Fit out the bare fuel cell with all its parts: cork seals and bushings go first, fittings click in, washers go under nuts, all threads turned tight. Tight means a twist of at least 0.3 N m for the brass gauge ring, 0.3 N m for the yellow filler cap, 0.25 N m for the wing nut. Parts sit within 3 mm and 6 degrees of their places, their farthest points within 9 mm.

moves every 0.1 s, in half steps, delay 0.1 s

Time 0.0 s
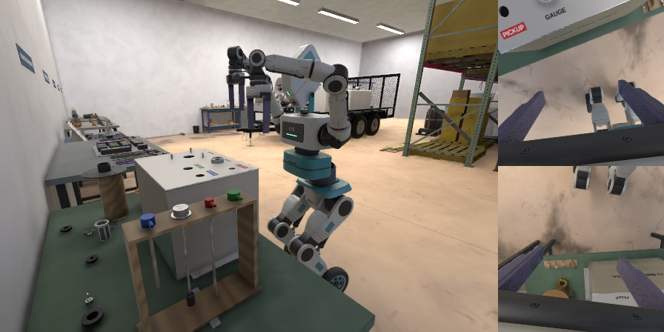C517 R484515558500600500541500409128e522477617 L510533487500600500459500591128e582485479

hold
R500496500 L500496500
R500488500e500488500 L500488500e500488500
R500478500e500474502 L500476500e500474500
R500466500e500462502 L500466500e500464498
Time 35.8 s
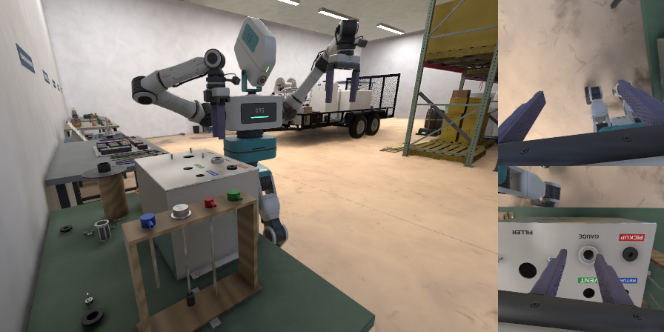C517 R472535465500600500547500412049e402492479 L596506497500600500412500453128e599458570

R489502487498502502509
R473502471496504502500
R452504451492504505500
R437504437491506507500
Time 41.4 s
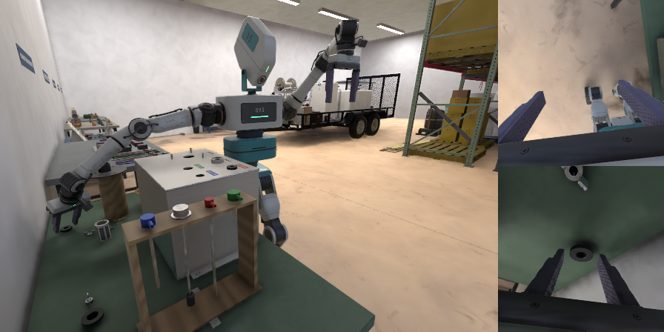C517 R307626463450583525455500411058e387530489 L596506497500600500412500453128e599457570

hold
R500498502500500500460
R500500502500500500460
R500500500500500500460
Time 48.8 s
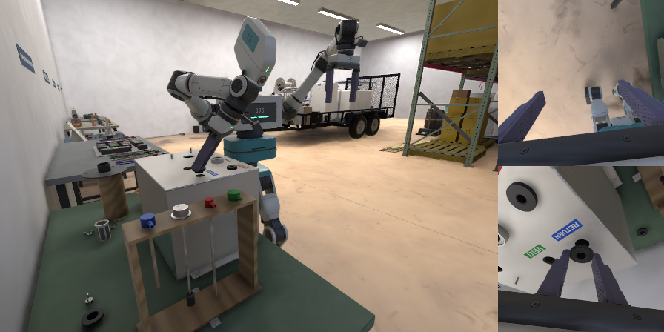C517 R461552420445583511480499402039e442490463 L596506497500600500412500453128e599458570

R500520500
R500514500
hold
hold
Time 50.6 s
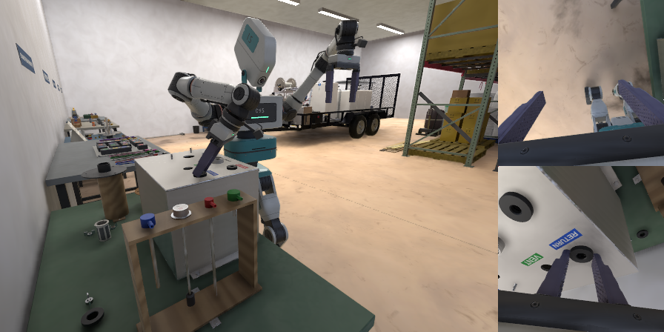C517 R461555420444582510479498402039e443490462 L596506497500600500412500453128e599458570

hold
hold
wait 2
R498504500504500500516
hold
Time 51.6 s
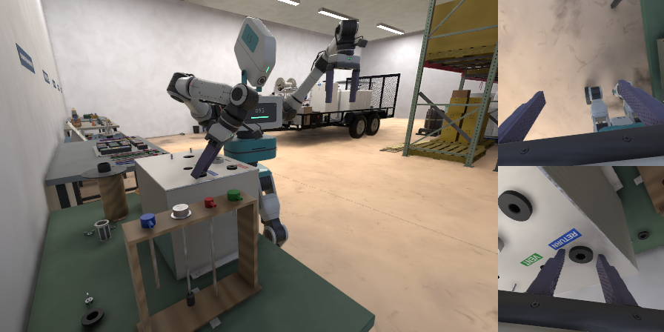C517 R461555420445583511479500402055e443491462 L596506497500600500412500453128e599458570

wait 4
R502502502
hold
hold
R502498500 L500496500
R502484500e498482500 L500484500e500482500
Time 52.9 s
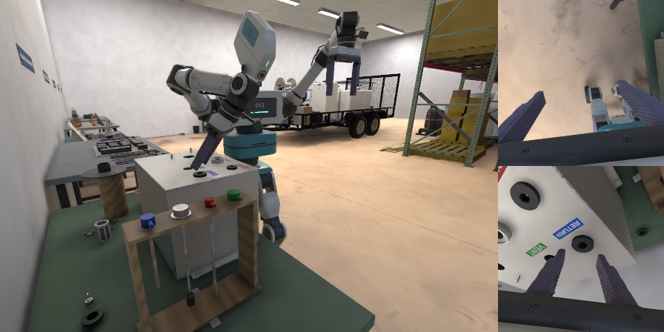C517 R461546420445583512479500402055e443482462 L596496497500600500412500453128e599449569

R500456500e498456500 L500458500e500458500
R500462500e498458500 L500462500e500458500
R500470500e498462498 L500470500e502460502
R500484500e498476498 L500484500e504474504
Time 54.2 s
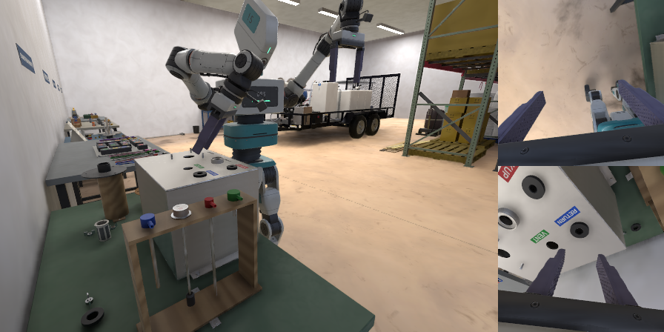C517 R468536413445583510482500402055e449471454 L601487493500600499413500451128e603439565

B553501519
R502500500 B550501518
B542501515
B529500511
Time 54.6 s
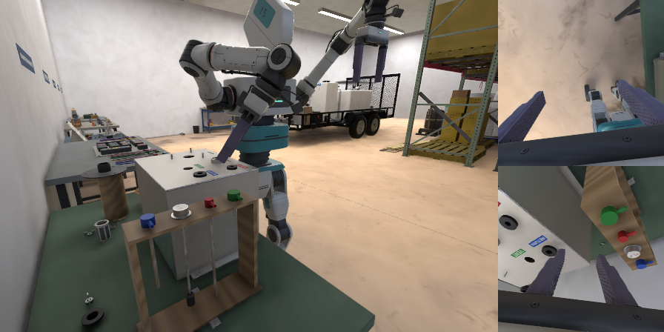C517 R488537392444583507487500401055e466472433 L616487479500600500415500447128e614439552

B513500505
B510500502
B521500503
B537500506
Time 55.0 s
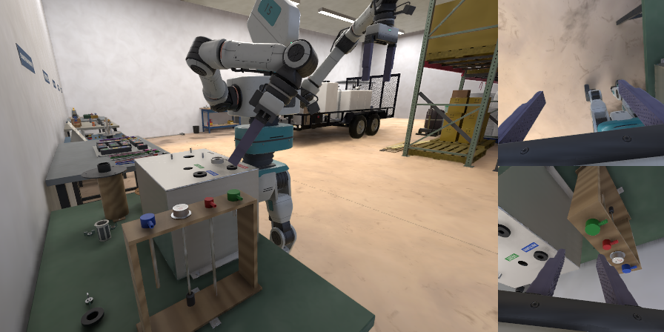C517 R493536387445583506488499401055e471471426 L620486476500600499416500446128e618439547

B547501508
B549501508
B541500507
B527500504
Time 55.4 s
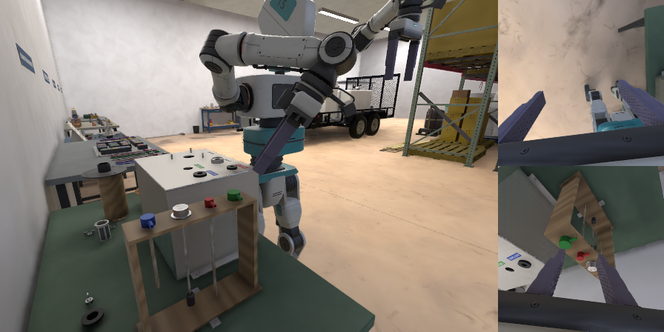C517 R508537368444583505490500400055e485472409 L634487460500600500417500444128e629439533

hold
hold
hold
hold
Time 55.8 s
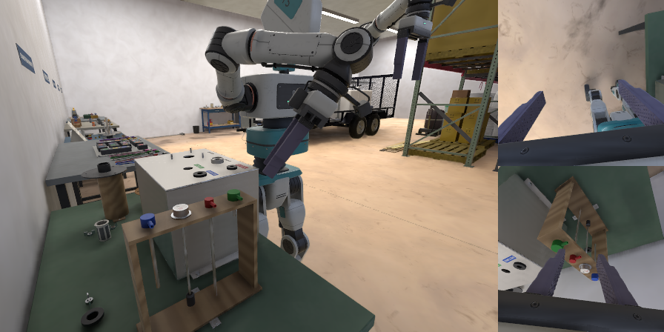C517 R509536367444583505491500400055e487472407 L635487459500600500418500443128e630439531

hold
hold
hold
R484502498500498498509
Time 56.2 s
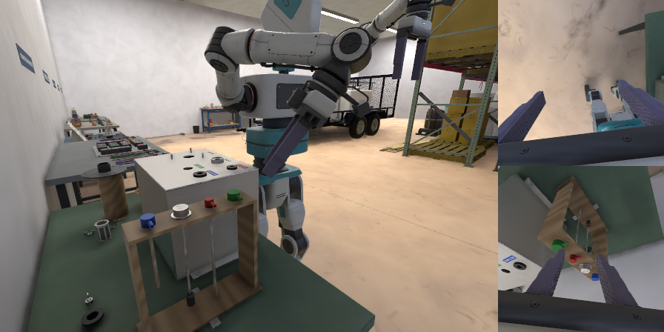C517 R510537367444583505491500400055e487472407 L635487459500600500418500443128e630439531

R465504494502496498500
R436506489504494496500
R416508485503492494500
R402510483503490492500
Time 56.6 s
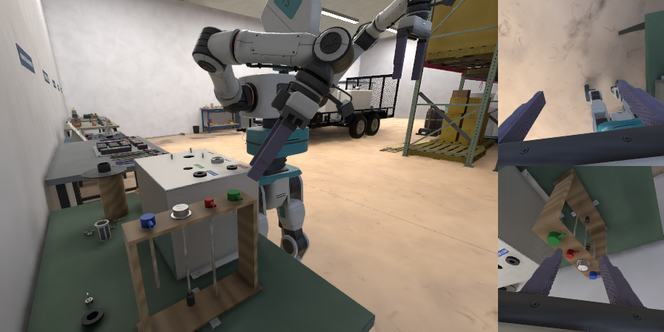C517 R497538364447585504495502400064e474472407 L635487459500600500418500443128e630439531

R397510481503488492500
R397510481503488494500
R397508481503488494500
R395510481503488494500e423518531
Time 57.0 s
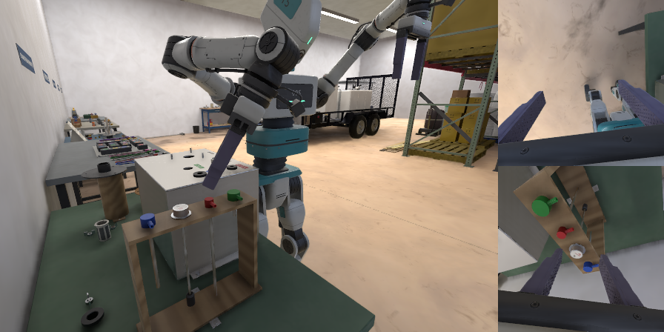C517 R475540360452588502504504400064e454476412 L635487459500600500418500443128e630439531

R397514481503488494500e429530530
R397518481501490494500e433540530
R397520481501490494500e441542529
R399524481501490494500e449544528
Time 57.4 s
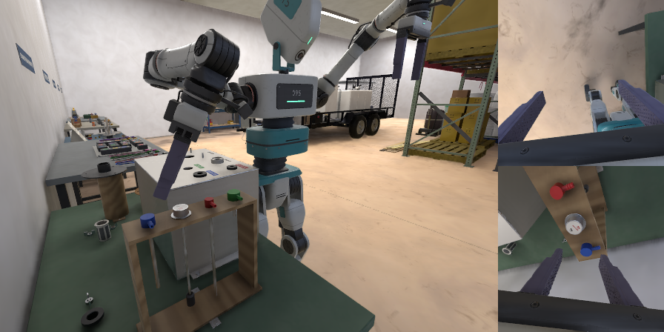C517 R452544356457590500513506401064e439484419 L635487459500600500418500443128e630439531

R401530481502488496500e456548525
R403540482502488496500e464544522
R408548484501488494500
R416560489501486494500
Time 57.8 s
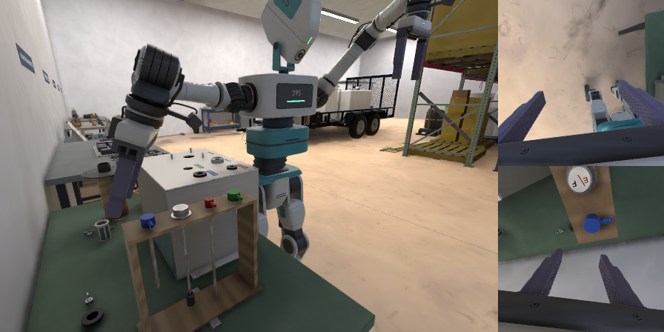C517 R431552352462592498522507403064e431493424 L635487459500600500418500443128e630439531

R427574494501486494500
R436584499501486494500
R442588504501484492500
R449592508499484492500
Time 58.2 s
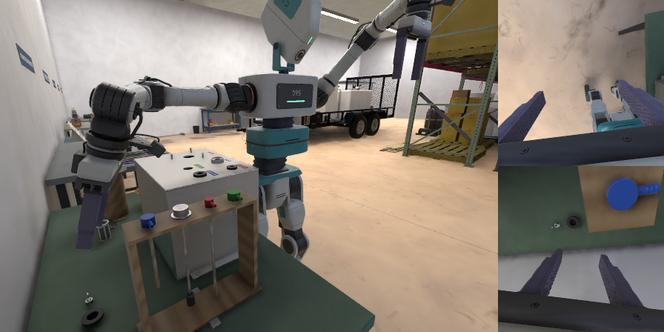C517 R416570352467594496533507406064e426498428 L635487459500600500418500443128e630439531

R453594509499484492500
R457596509499484492500
R461598510499484492500
R467600514499482492500
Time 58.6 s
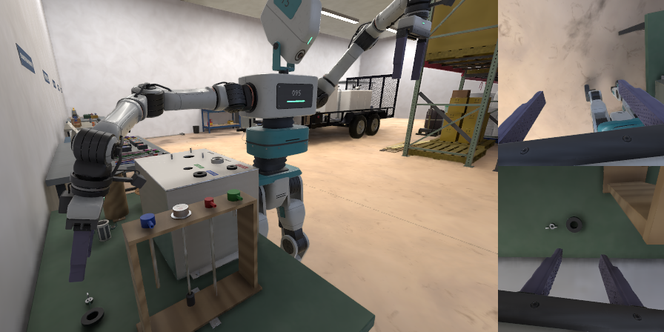C517 R407591354474596492544505411064e425501430 L635487459500600500418500443128e630439531

R473598515499482490500e513514487
R482594518499484490500e513520487 Le498502498
R490588521499484492500e515524488
R498572520499488494500
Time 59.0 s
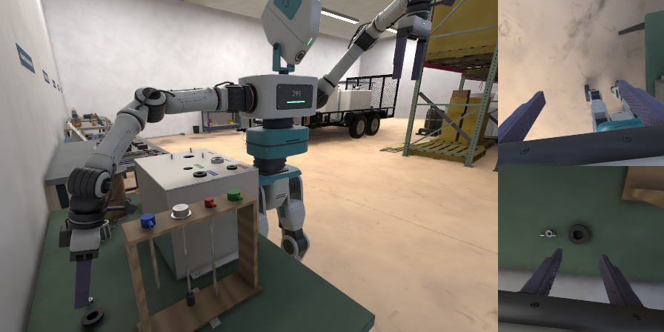C517 R402612357481598489556501417064e428505427 L635487459500600500418500443128e630439531

R502548516498492496500
R503522508
R500506504500498500500
hold
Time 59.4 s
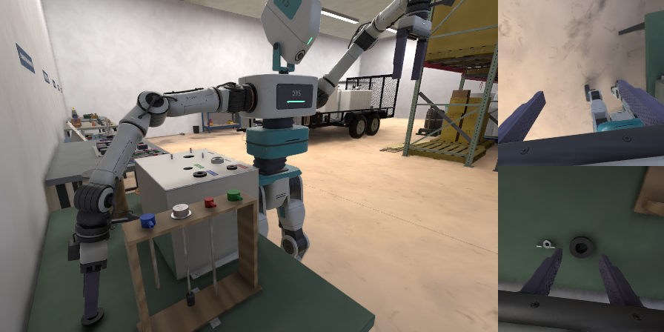C517 R403618360483598487559500419064e429507426 L635487459500600500418500443128e630439531

hold
R500512500
R500524500
R498532500
R496532498
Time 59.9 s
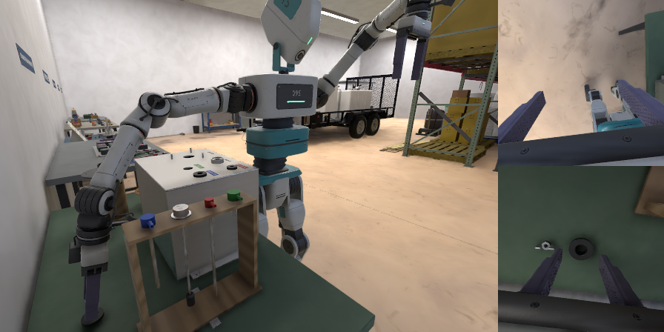C517 R403621359483598488559500419064e431509424 L635487459500600500418500443128e630439531

R498528498
R498522498
R498512498
hold
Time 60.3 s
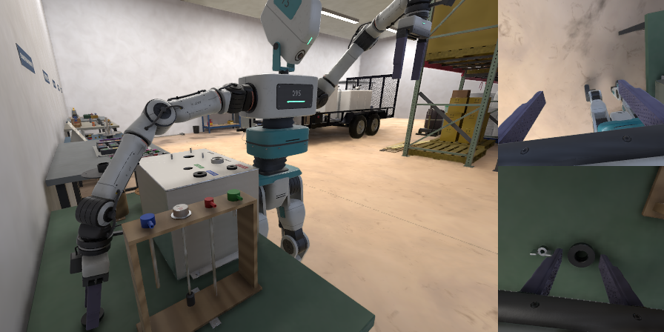C517 R402627359483598488559500419064e434514422 L635487459500600500418500443128e630439531

hold
R500500500500500500460
R500500500500500500460
R500500500502500500460
hold
R500500500500500500460
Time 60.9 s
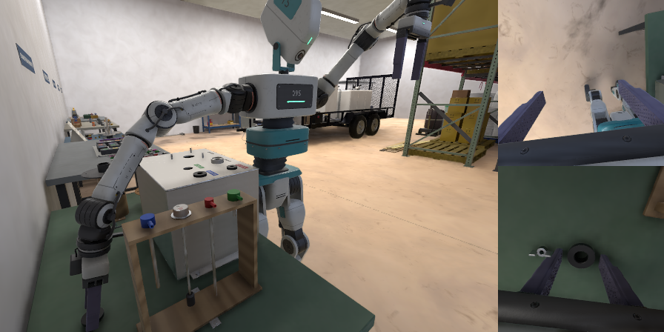C517 R402627359483598488559500419051e435514421 L635487459500600500418500443128e630439531

R500500500500500500490
R500500500500500500490
R500500500500500500490
hold
hold
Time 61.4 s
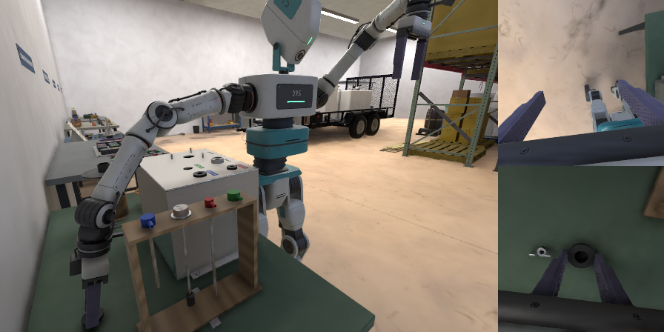C517 R402627359483598488559500419046e435514421 L635487459500600500418500443128e630439531

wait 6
R498498500
hold
hold
hold
R500486500
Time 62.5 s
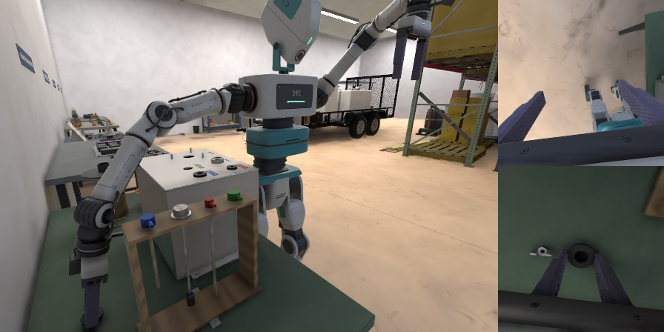C517 R402627359483598488559500419046e435514422 L635487459500600500418500443128e630439531

R500466500
R501448506
R501434510
R506420519
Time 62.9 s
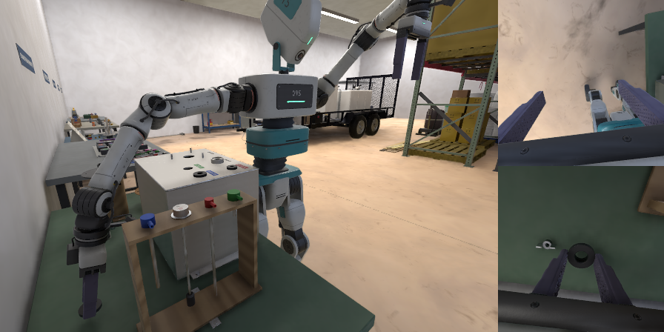C517 R402616360483598488559500419046e428506427 L635487459500600500418500443128e630439531

R513408529
R522404534
R530406533
R540410530
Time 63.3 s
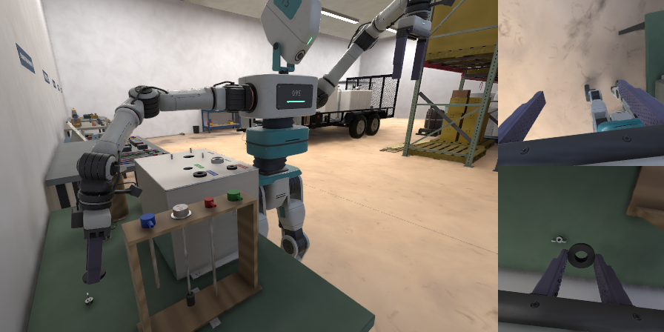C517 R406596367483598487559500419046e416501444 L635487459500600500418500443128e630439531

R547410527
R553412524
R557416522
R562420519
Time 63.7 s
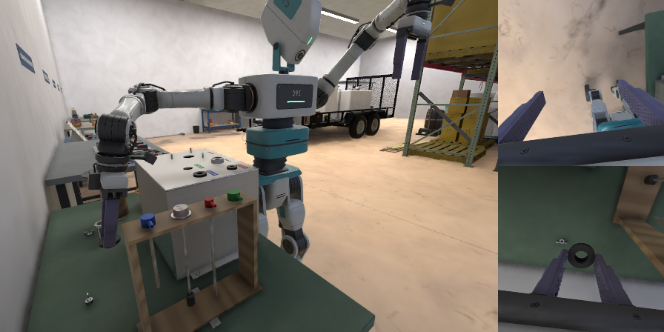C517 R417577372483598487559500419046e412499453 L635487459500600500418500443128e630439531

R566420519
R568422519
R570426518e502506486
R575430520
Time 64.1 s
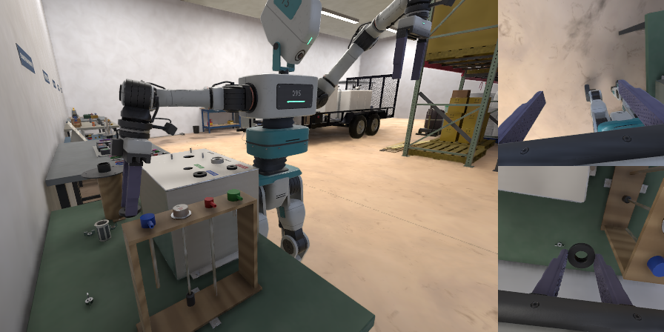C517 R431560376483598487559500419046e412499453 L635487459500600500418500443128e630439531

R579434519
R585444523502500500500
R590452528
R592462532
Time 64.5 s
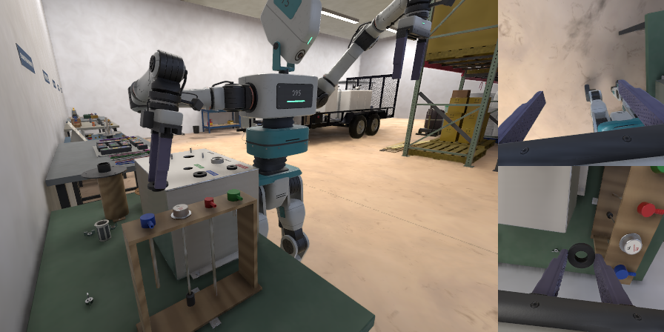C517 R449547381483598488559500419046e415499446 L635487459500600500418500443128e630439531

R592468534
R595472536
R593476536
R576484530
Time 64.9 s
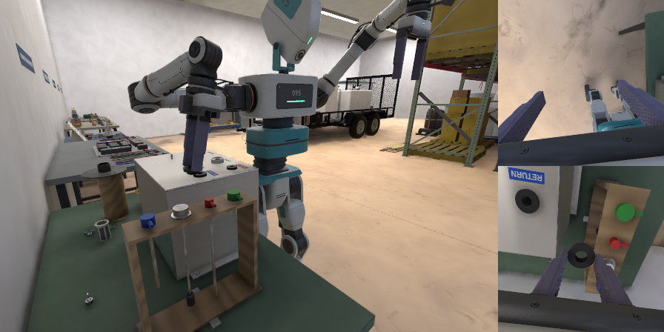C517 R469540389483598488559500419046e421498435 L635487459500600500418500443128e630439531

R557490524
R549492521
R551490521e525484471 Le500500500
R568486529e536470462
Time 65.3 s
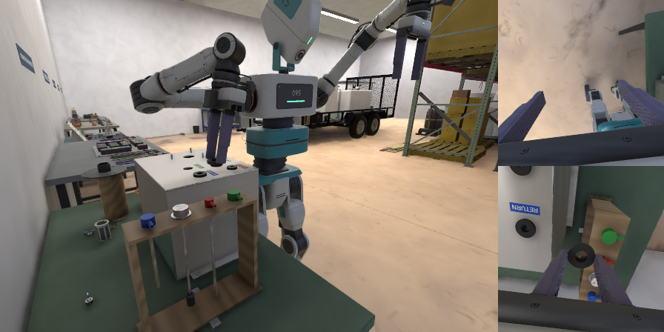C517 R480538394483598488559501419046e426497428 L635487459500600500418500443128e630439531

R591480540e555458448
R595480544e566458444
R593484544e569466448
R587486545e570462456
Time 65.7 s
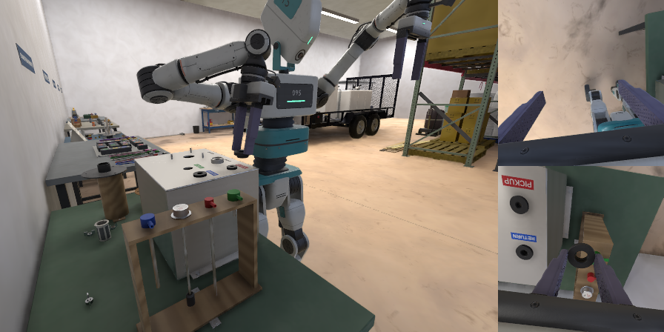C517 R500534403482598488559500419046e440488417 L635487459500600500418500443128e630439531

R579490546e565452469
R560492536e548454483
R539494524e531466493
R519498512e514482498
